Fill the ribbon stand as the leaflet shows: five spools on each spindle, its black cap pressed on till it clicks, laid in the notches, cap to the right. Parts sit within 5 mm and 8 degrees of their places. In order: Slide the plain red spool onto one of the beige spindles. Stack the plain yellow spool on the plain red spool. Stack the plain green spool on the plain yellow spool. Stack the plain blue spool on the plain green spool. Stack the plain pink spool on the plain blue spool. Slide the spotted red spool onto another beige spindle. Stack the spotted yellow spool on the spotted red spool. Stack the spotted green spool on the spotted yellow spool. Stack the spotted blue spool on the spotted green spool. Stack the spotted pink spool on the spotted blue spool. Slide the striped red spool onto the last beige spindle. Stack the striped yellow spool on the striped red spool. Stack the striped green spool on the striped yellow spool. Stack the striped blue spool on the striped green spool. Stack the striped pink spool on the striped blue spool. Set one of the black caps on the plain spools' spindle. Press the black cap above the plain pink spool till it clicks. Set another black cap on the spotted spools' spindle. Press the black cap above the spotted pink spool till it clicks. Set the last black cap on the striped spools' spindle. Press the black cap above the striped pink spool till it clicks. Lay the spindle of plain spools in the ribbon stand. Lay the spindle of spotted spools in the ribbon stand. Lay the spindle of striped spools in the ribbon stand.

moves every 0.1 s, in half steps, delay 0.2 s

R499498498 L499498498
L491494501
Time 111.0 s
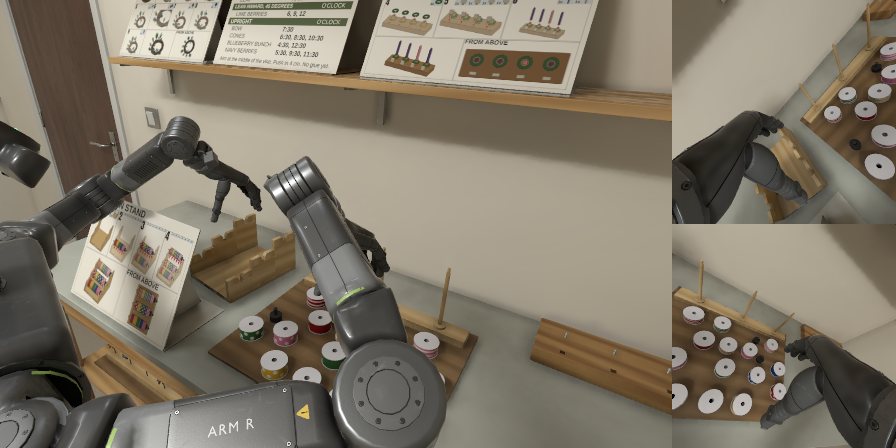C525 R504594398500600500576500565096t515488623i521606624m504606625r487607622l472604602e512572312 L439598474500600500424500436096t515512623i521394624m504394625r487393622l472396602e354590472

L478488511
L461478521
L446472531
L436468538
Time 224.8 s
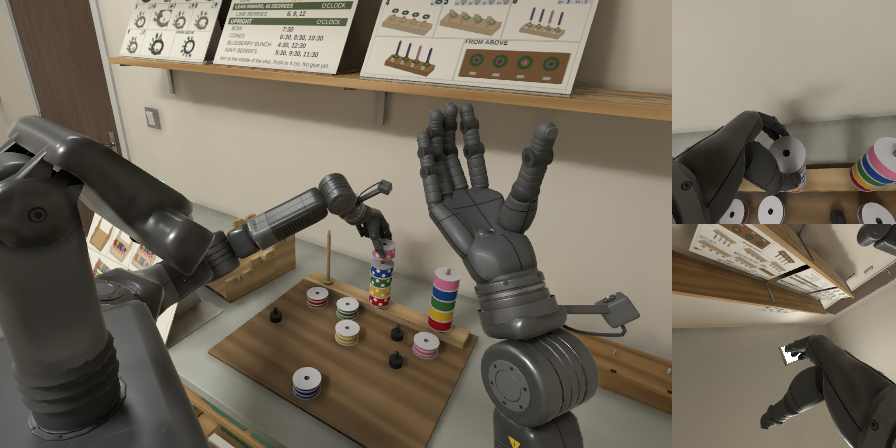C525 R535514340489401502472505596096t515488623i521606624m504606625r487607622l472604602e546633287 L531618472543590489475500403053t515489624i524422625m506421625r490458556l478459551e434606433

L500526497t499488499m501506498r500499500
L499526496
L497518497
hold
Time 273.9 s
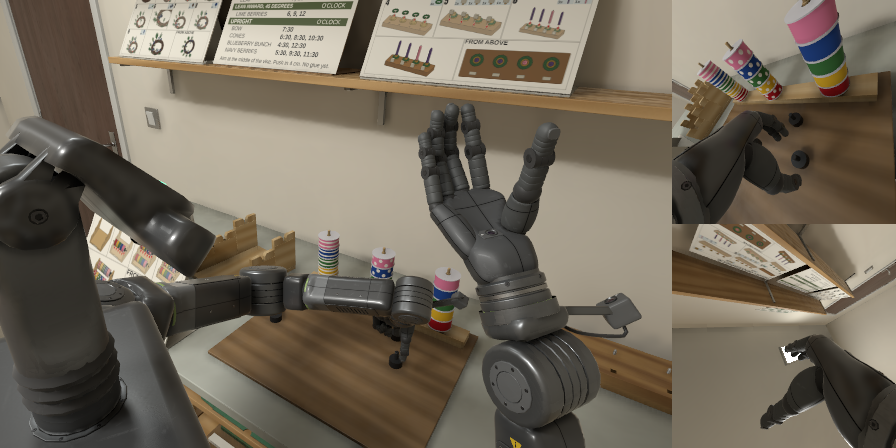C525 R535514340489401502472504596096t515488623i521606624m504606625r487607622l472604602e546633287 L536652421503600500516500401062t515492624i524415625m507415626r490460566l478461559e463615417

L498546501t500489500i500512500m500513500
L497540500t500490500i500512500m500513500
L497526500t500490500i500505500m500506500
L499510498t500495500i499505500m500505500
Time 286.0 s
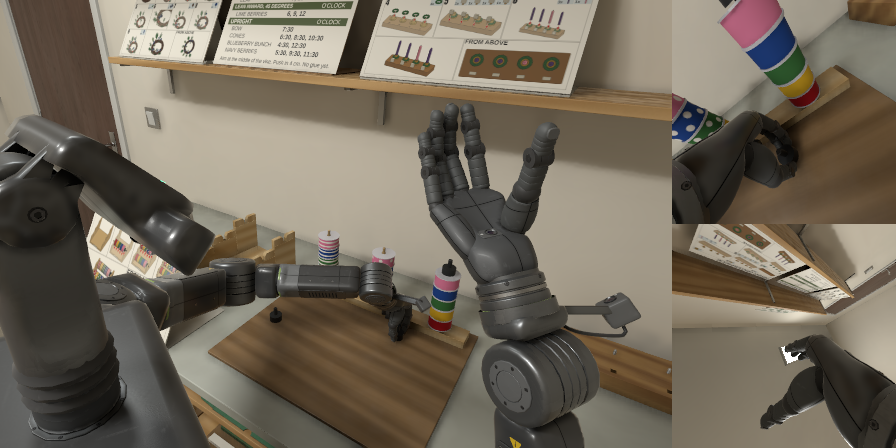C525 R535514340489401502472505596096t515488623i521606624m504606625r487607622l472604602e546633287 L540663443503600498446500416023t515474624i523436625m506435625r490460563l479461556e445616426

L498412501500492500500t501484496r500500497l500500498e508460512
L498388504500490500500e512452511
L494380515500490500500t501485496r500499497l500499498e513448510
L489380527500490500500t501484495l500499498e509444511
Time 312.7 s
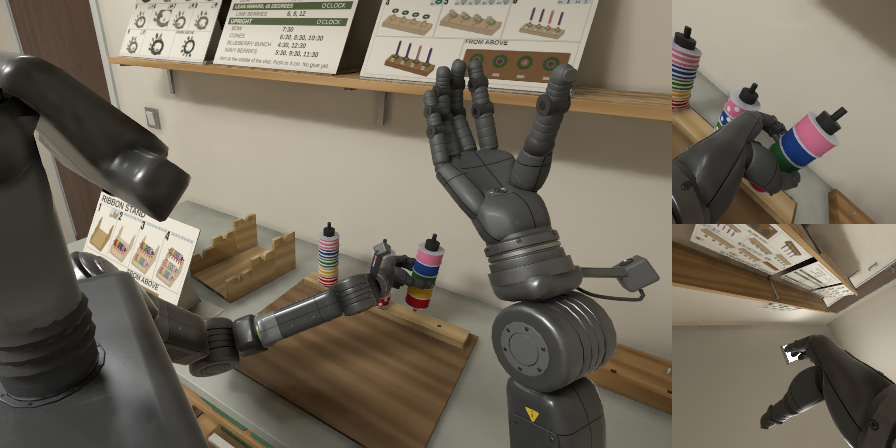C525 R535504340489401502472505596096t515488623i521606624m504606625r487607622l472604602e547621282 L548624448593533518518502402054t515488624i524418625m507419625r490457556l478459551e436638403

L383476507498526535500e378424566
L383478513498526535500t503482498e376410558
L382484519498526535500
L384486524500526534500
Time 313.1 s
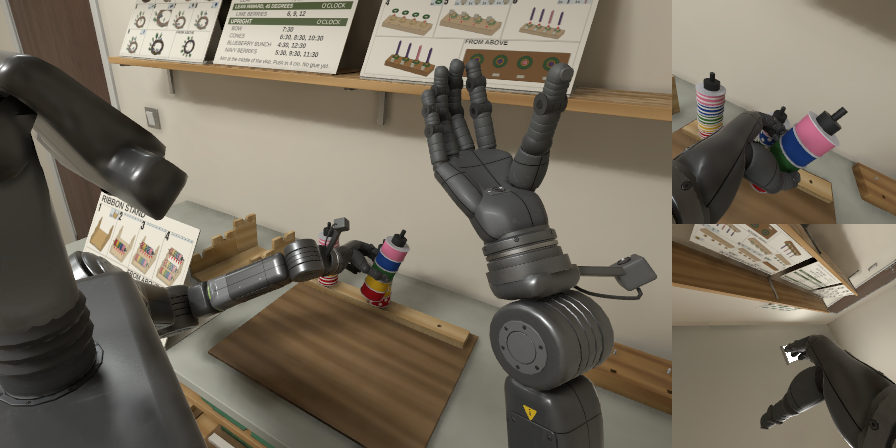C525 R534504340489401502472505596096t515488623i521606624m504606625r487607622l472604602e547621282 L524620449584554502500504400054t515488624i524418625m507419625r490457556l478459551e412627417

L385490532500526534500
L386494536498526535500
L390498543498524535500
L395502547497524534500
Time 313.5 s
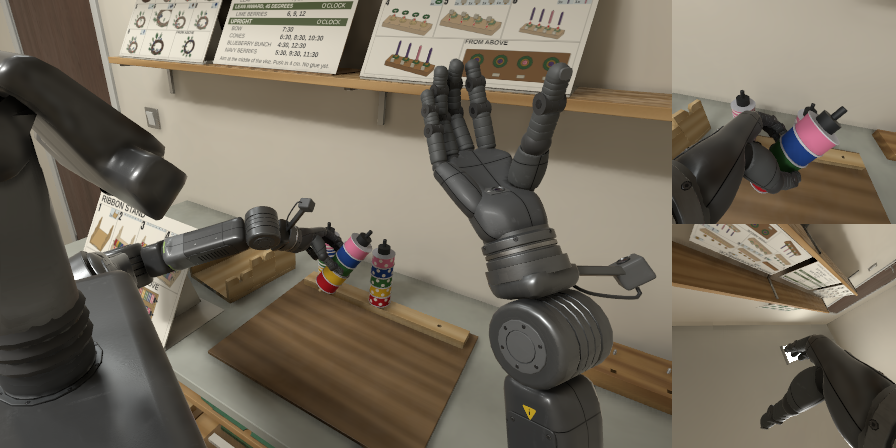C525 R534504340489401502472505596096t515488623i521606624m504606625r487607622l472604602e547621282 L500619453568573488481502402054t516488624i524418625m507419625r490457556l478459551e387606424

L399506551499524533500e457322486
L404508557500524534500e483360486
L402510564500524534500t501481498e492426488
L405518562498526535500e500482497
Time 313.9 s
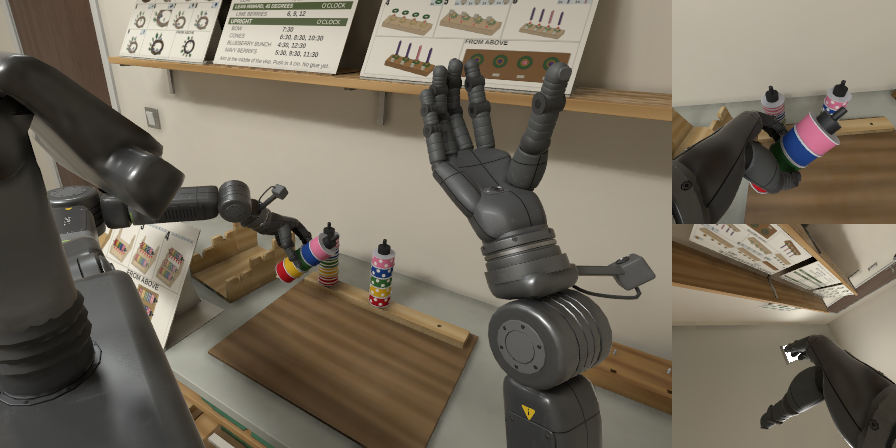C525 R534504340489401502472505596096t515488623i521606624m504606625r487607622l472604602e547621282 L478621462546586477465494407054t516488624i524418625m507419625r490457556l478459551e373573423

L407516563500526534500e500520503
L408518562500526534500e506558510
L407520563500524534500e516618513
L404524560500524534500t501481497i499510499m499509499e529630515
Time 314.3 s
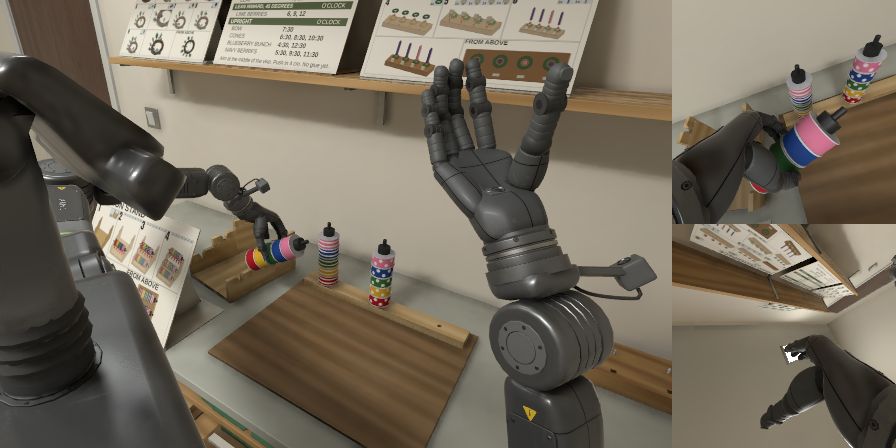C525 R534504340489401502472505596096t515488623i521606624m504606625r487607622l472604602e547621282 L458624475520594471452484414054t516488625i524418625m507419625r490457556l478459551e372566422

L407520560500524534500
L407524558500524537500
L413526555500526537500
L416538550500526537500
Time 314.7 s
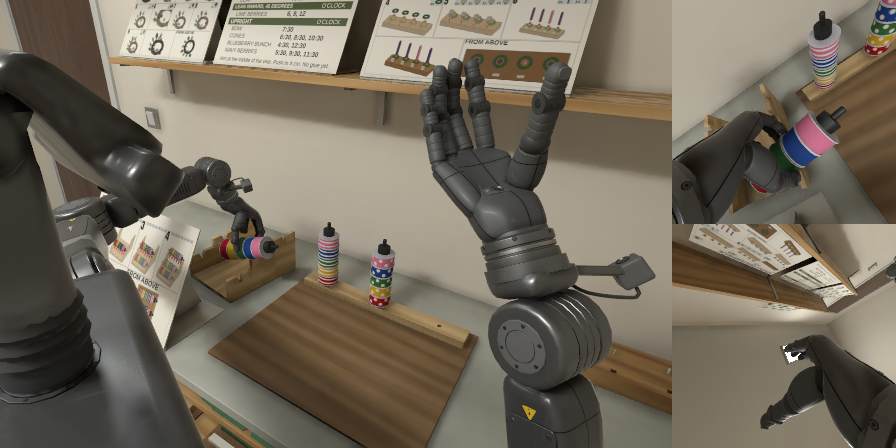C525 R534504340489401502472505596096t515488623i521606624m504606625r487607622l472604602e547621282 L437629488493595470443471423054t516487625i524418625m506419625r490457556l478459551e377586425

R502498496 L430544538500522531500
L448540523502516524500
L472528510503510516500
L488510502
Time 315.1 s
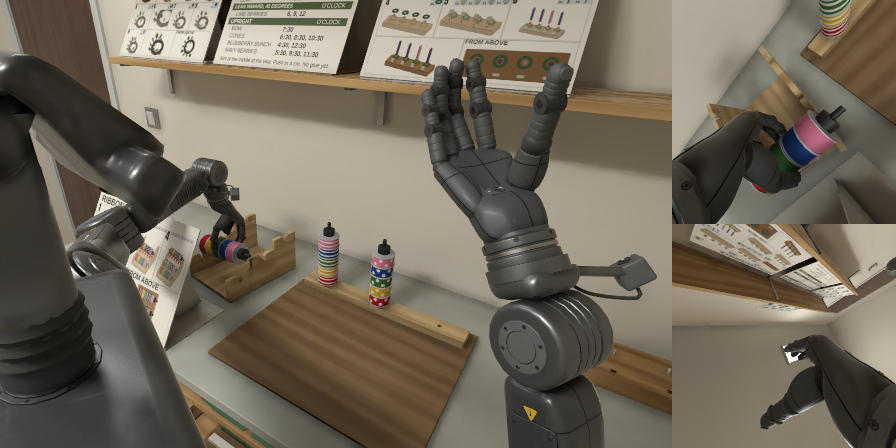C525 R534504340489401502472505596096t515488623i521606624m504606625r487607622l472604602e547620281 L419636499467590472440457433054t516487624i524418625m506419625r490457556l478459551e387592428

Lt500482497m500509498
hold
hold
hold
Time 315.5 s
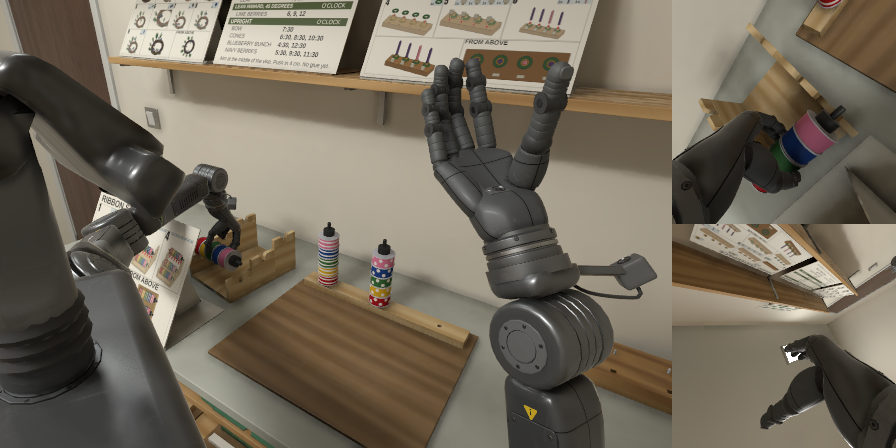C525 R534504340489401502472505596096t515488623i521606624m504606625r487607622l472604602e548620281 L415640500460588474440453435054t516487624i524418625m506419625r490457556l478459551e388593429

hold
hold
L502496496
hold
hold
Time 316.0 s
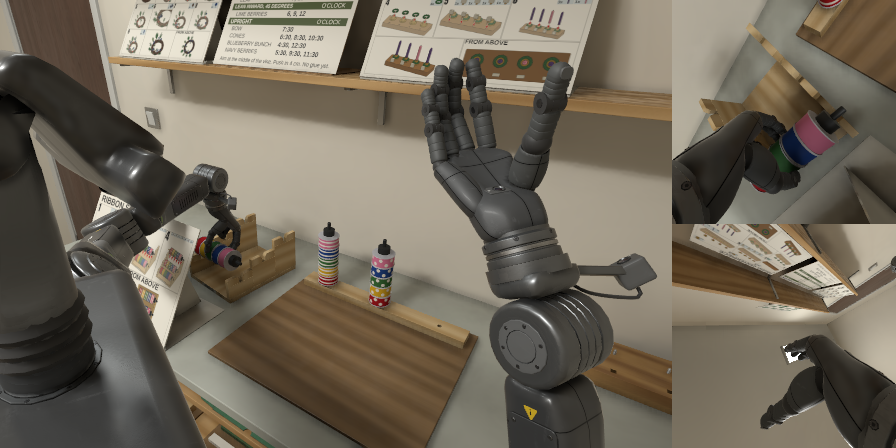C525 R534504340489401502472505596096t515488623i521606624m504606625r487607622l472604602e547620282 L415640500460588474440453435054t515487624i524418625m506419625r490457556l478459551e388593429

hold
hold
Le500494503
Le495482504
L502496499e494474502
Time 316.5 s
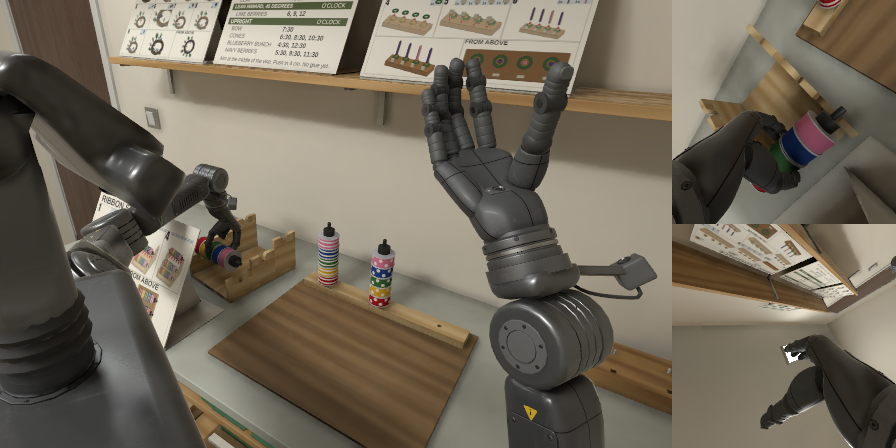C525 R534504340489401502472505596096t515488623i521606624m504606625r487607622l472604602e547620282 L415640500460588474440453435054t515487624i524418625m506419625r490457556l478459551e388593428

Le495472504
L500496497e495474504
Le494476502
hold
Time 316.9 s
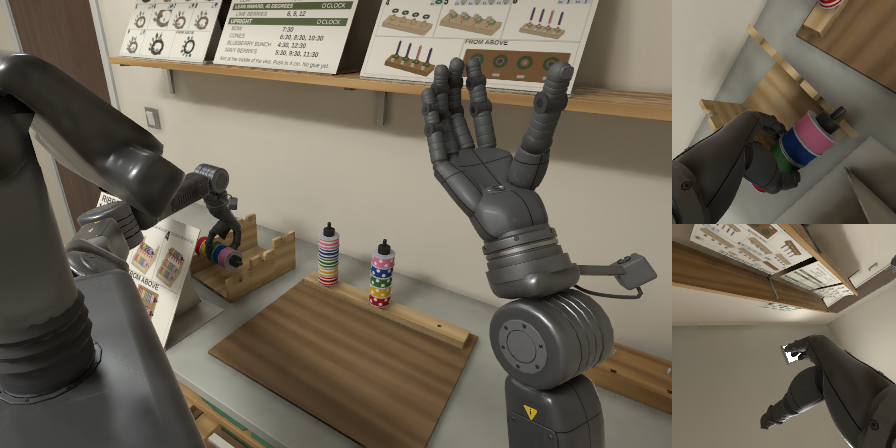C525 R534504340489401502472505596096t515488623i521606624m504606625r487607622l472604602e548620281 L416640500459588474440453435054t515487624i524418625m506419625r490457556l478459551e386588429

Le498484501
Le500480503
hold
Le500482503
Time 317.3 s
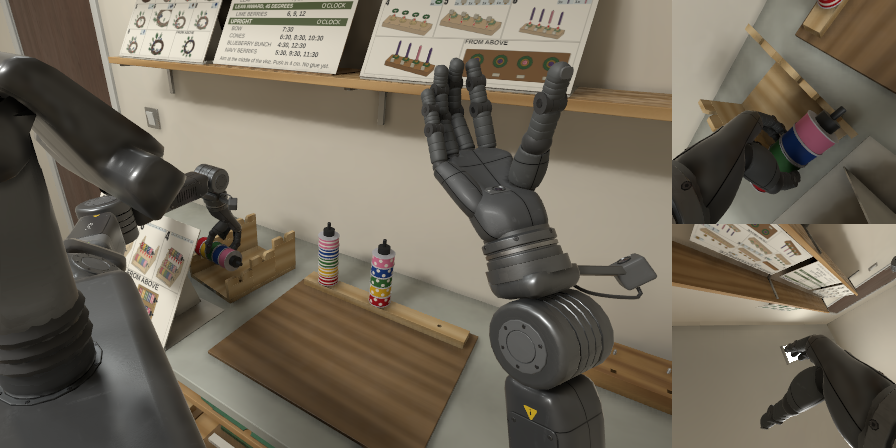C525 R534504340489401502472505596096t515488623i521606624m504606625r487607622l472604602e548620281 L416640500459588474440453435054t515487624i524418625m506419625r490457556l478459551e385584429

Re496502508
Le500480503
hold
Le501488502
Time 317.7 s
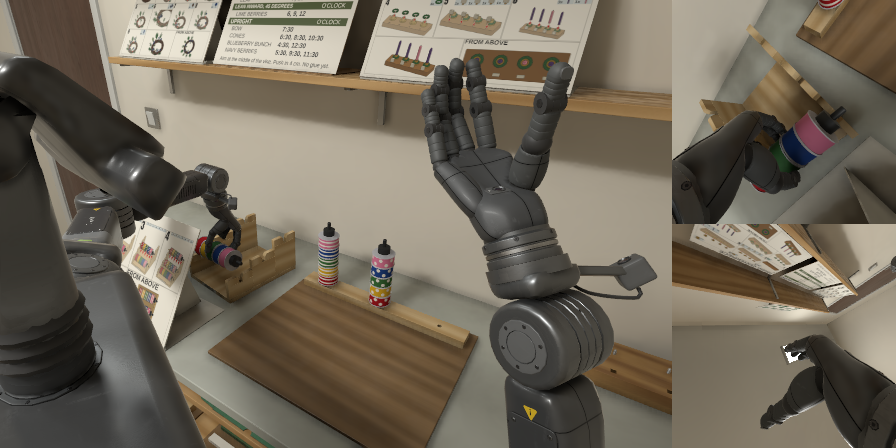C525 R534504340489401502472504596096t515488623i521606624m504606625r487607622l472604602e548620282 L416640500460588474440454435054t515487624i524418625m506419625r490457556l478459551e385581429

Le503488503
Le503486503
Le503486503
hold
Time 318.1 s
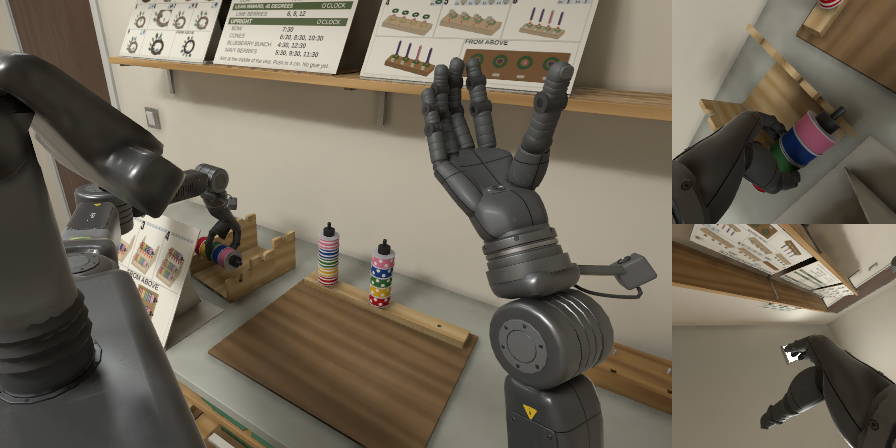C525 R534504340489401502472505596096t515488623i521606624m504606625r487607622l472604602e547620282 L415640500460588474440453435054t515487624i524418625m506419625r490457556l478459551e385578429

Re500498503 Le505484503
hold
Re501500504 Le507480502
hold
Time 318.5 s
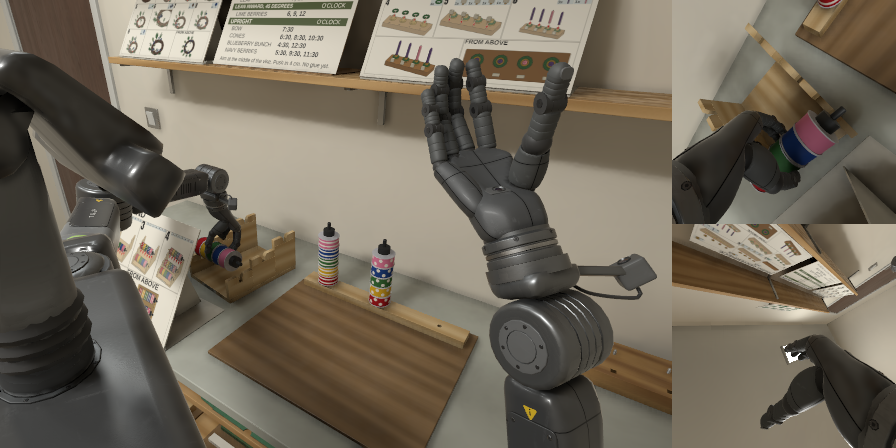C525 R534504340489401502472505596096t515488623i521606624m504606625r487607622l472604602e547621282 L416641500460588474440453435054t515487624i524418625m506419625r490457556l478459551e386575430

Le510478502
hold
hold
hold
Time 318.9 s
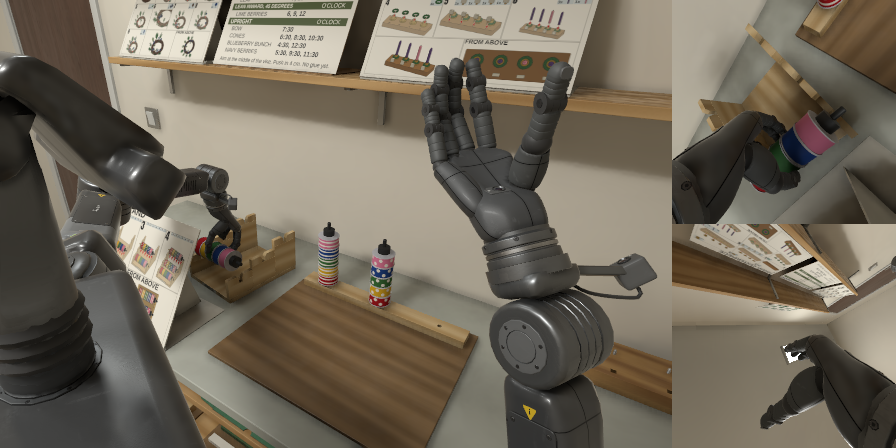C525 R534504340489401502472505596096t515488623i521606624m504606625r487607622l472604602e547621282 L416640500460588474440453435054t515487624i524418625m506419625r490457556l478459551e386572430

hold
hold
hold
hold
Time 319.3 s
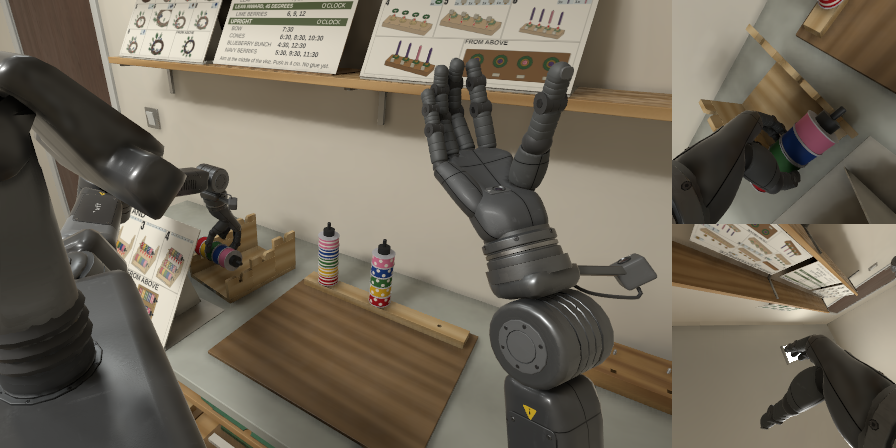C525 R534504340489401502472505596096t515488623i521606624m504606625r487607622l472604602e547621282 L416640500460588474440453435054t515487624i524418625m506419625r490457556l478459551e387571430

hold
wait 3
L500498500492502506500
L501502502486502512500
L504508502489502509500
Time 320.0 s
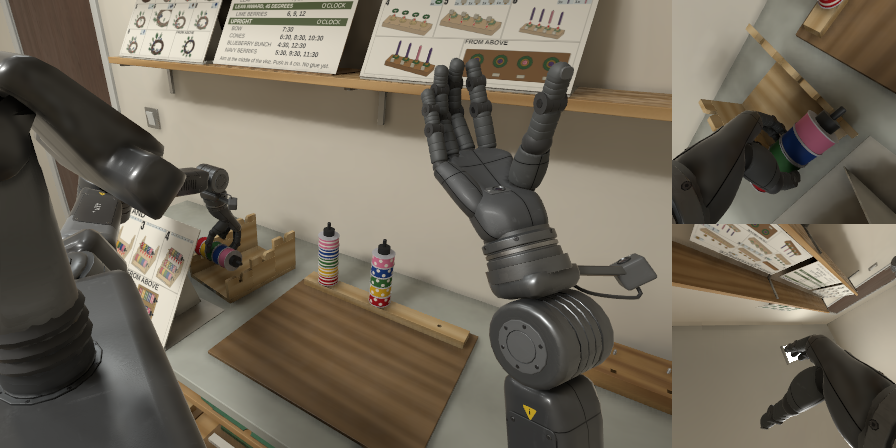C525 R534504340489401502472505596096t515488623i521606624m504606625r487607622l472604602e547621282 L415640500459588474440453435054t515487624i524418625m506419625r490457556l478459551e387571430

L503514497
L500518497
L497518497500500500500
Re498500504 L494514500e507516502
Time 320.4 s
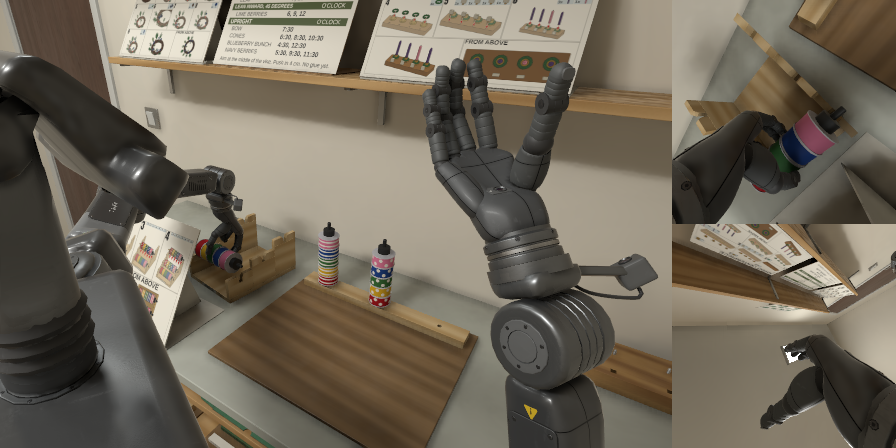C525 R535504340490401502472505596096t515488623i521606624m504606625r487607622l472604602e547621282 L416643501455584469442446439054t515487624i524418625m506419625r490457556l478459551e394571433

L496510501e504518499
L497512500503500503500
L500516497504500505500
L502520496505500506500
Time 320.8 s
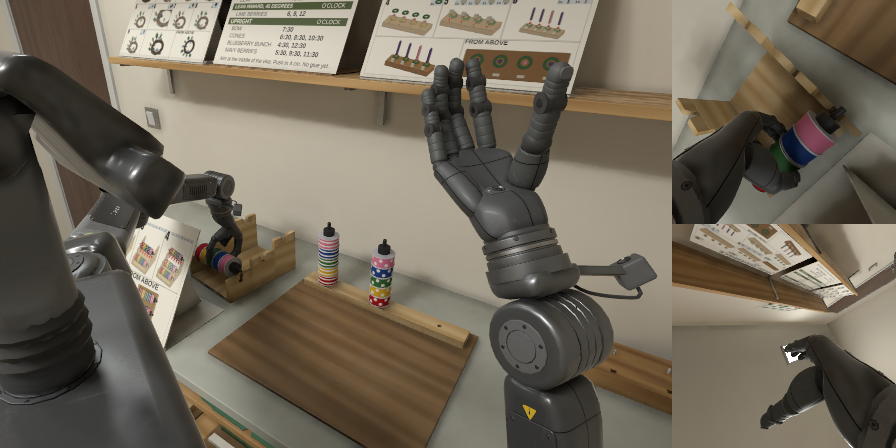C525 R534504340489401502472505596096t515488623i521606624m504606625r487607622l472604602e547621282 L415647501454583469442446440054t515487624i524418625m506419625r490457556l478459551e395573433

L502522496508500506500
L503520495
L500514494503500503500
hold
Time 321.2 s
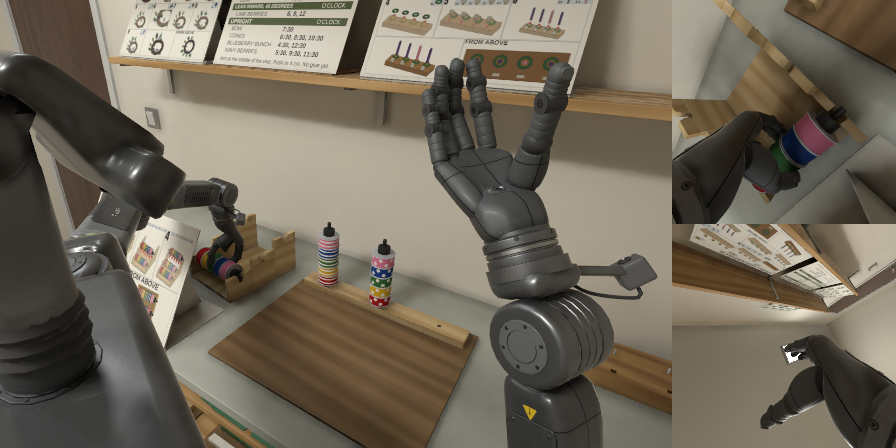C525 R534504340489401502472505596096t515488623i521606624m504606625r487607622l472604602e547621282 L415652501451583472444446437054t515487624i524418625m506419625r490457556l478459551e395575433

L500498497
hold
hold
L500500497t500491499i499505500m500505499
L502496499t501500500i500501500m500501500
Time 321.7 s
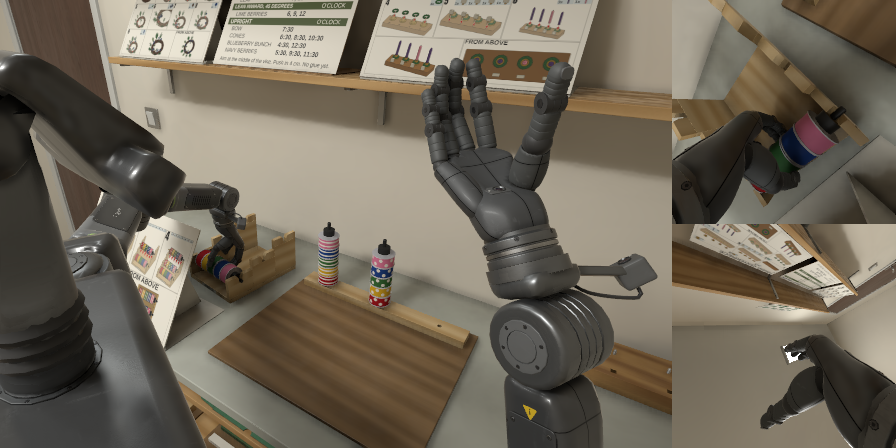C525 R534504340489401502472505596096t515488623i521606624m504606625r487607622l472604602e547621282 L415653501450582472445445437054t515487624i524418625m506419625r490457556l478459551e396575433

L510476502t500501500i500499500m500499500
L519452504t500501500i500498500m500498500
L535428494500498497500t500501500i500497500m500497500
L542418475499496493500t500505500i500494500m500494500r500502502l500501502
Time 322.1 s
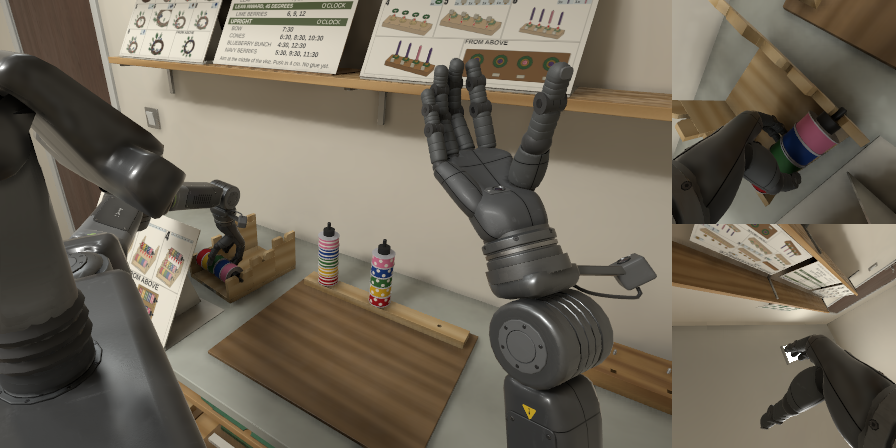C525 R534504340489401502472505596096t515488623i521606624m504606625r487607622l472604602e547621283 L416651502450582472445445437057t515489624i524417625m506418625r490457556l478459551e396575433

L541422450500488482500t500511500i500490500m500490500r500503504l500501503
L536436431500482472500t500510500m500491500r500502507l501503504
L531444419498478467500l501501505
L531448419497478466500r500500503
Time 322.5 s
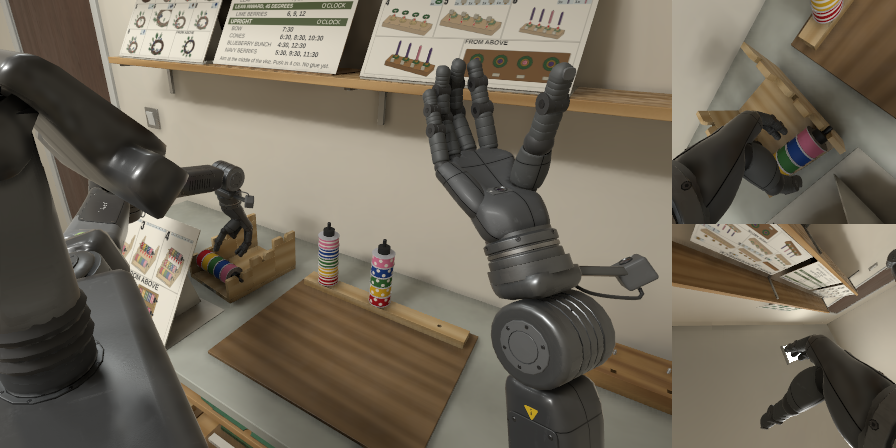C525 R535504340490401502472505596096t515488623i521606624m504606625r487607622l472604602e547621282 L425636496459586470444451434072t515496624i524409625m506410626r490459559l478460553e391571431

L534448419497478466500r500500502l500500503
L535448421497478466500r500500502
L538450418496478464500r500500502l500500502
L539452420496478464500r500500502e454540461
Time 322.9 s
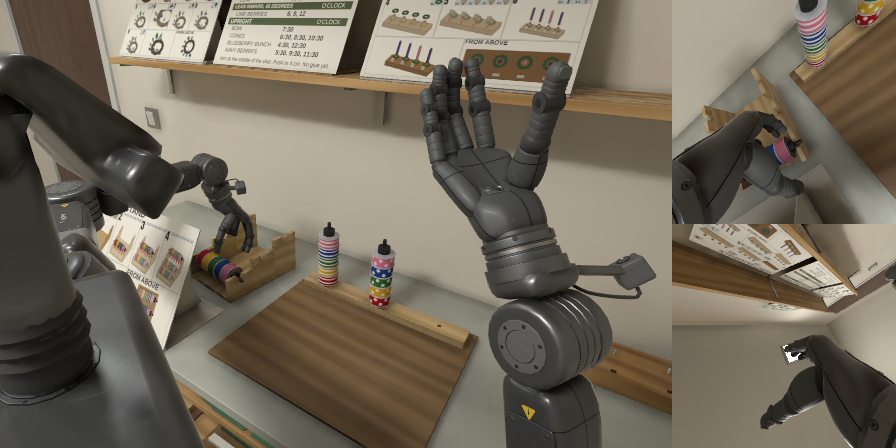C525 R534504340489401502472505596096t515488623i521606624m504606625r487607622l472604602e547621283 L432626480486593466444464426080t515501624i523406625m506406625r490460564l479461558e373575423

L546456422496478464500e463540466
L554460428497478466500e469532469
L566468436497478466500e478520477
L577478445497478466500e488516486
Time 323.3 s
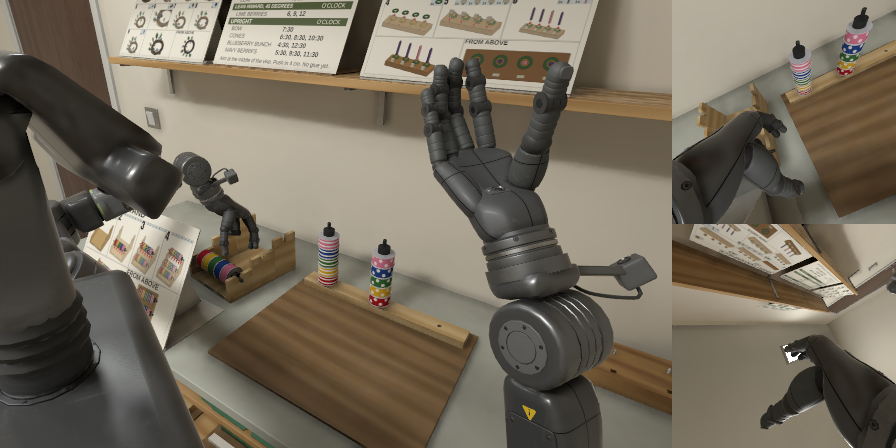C525 R534504340489401502472505596096t515488623i521606624m504606625r487607622l472604602e547621283 L442617464514592465449476418080t515501624i523406625m506406625r490460566l479461560e363583415

L587490463496480464500
L593502477496480464500
L593514495499478464500
L593524508499476464500
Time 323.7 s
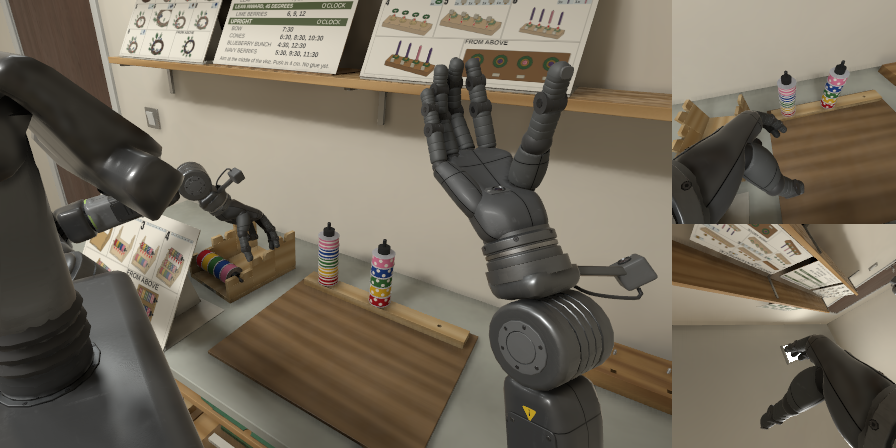C525 R534504340489401502472504596096t515488623i521606624m504606625r487607622l472604602e547621283 L459613455541585467457487411080t515501624i523406625m506406625r490460566l479461560e360586412

L589532519499476464500
L584536526500478466500
L572536526501482470500
L559532523499484474500
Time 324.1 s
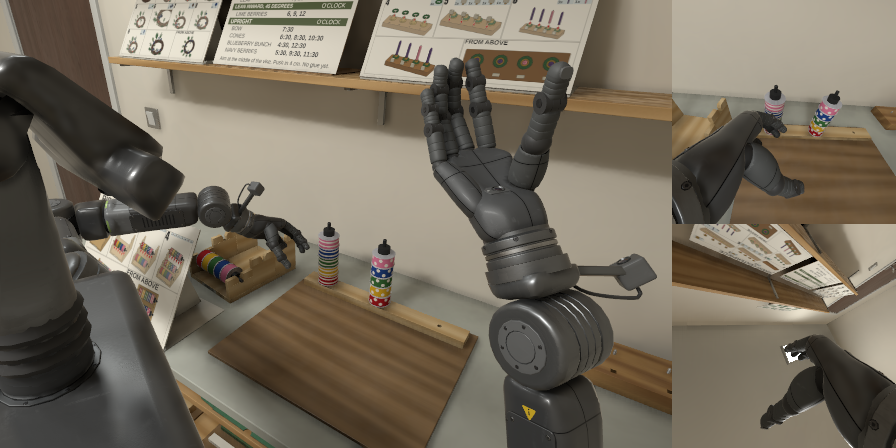C525 R534504340489401502472505596096t515488623i521606624m504606625r487607622l472604602e547621283 L478618457565572475470494405080t515501624i523406625m506406625r490460566l479461560e364582417

L552528521499484477500
Re500498500 L551528520500486479500e554488533
L552528519500486479500e559500529
Re500500500 L555530519499484477500e557518528
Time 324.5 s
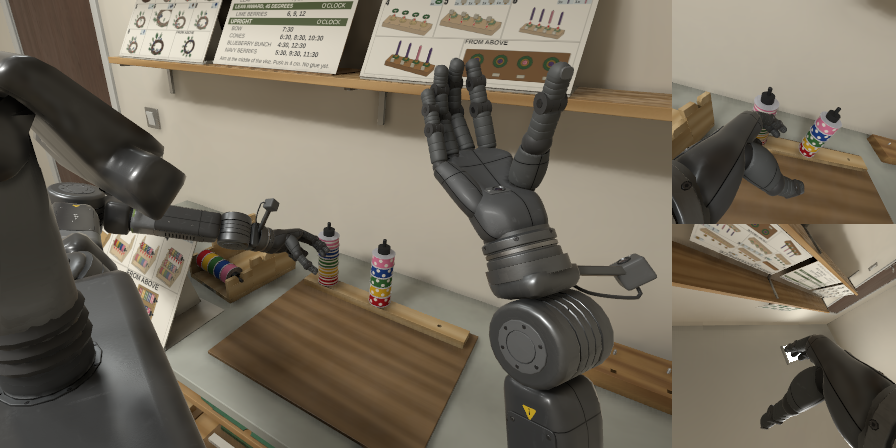C525 R534504340489401502472505596096t515488623i521606624m504606625r487607622l472604602e547621283 L491624462579559483479499402080t515501624i523406625m506406625r490460566l479461560e374576424

L550522516499488477500e552528521
L536514512500490484500e533534511
L529510507500492487500e526542506
L528512505500492487500e520552502
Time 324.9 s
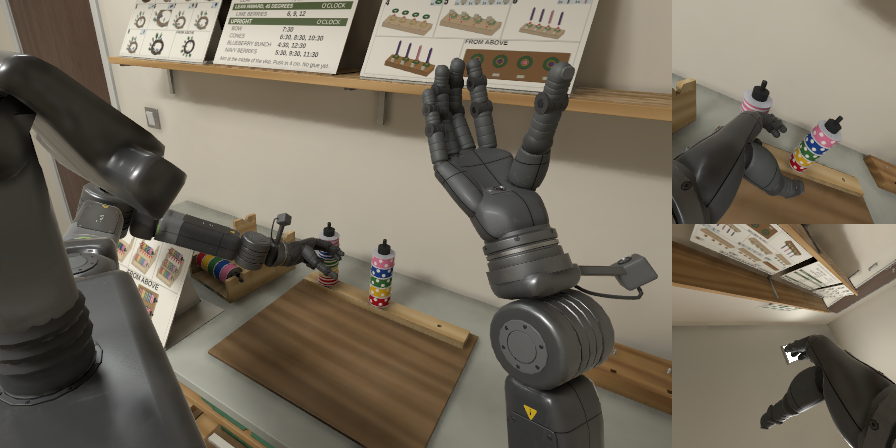C525 R535504340489401502472505596096t515488623i521606624m504606625r487607622l472604602e547621282 L501629466588547489487500401080t515501624i523406625m506406625r490460566l479461560e385579429

L526514506500492487500e517558499
L526512509499490490500e517560496
L539518506500490484500e529580491
L553526507500486479500e544610481
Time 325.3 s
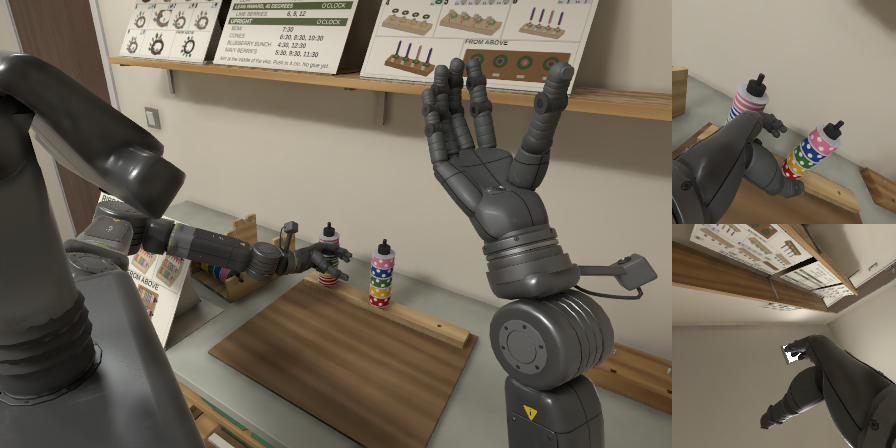C525 R534504340489401502472505596096t515488623i521606624m504606625r487607622l472604602e547620282 L507632468592539494493501400080t515501624i523406625m506406625r490460566l479461560e389588430

L560536506499484474500e554628468
L549530506499486480500e550608463
L534518500500490484500e538576468
L519508497501494492500e523548478
